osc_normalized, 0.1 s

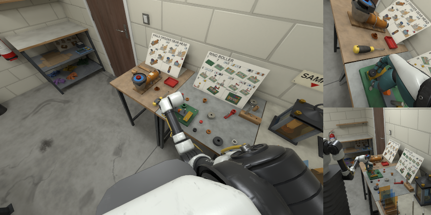R 513 -276 51, 0 1 -100, 95 -31 0, 29, tips 15 23 124, 23 68 125, 6 66 124, -10 40 66, -21 39 59. Base. Head -22 52. Camera 59 -34 701, 57 -23 -79, -38 -93 0

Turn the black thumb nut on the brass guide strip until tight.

[-0.041, 0.033, -0.001, 0.000, 0.000, 0.000, 0.36, 0.000, 0.000, 0.000, 0.002, 0.013, 0.002, 0.000, 0.000, 0.000, 0.000, 0.000, 0.000, 0.000, 0.000, 0.000, 0.000, 0.000, 0.000, 0.000, 0.000]
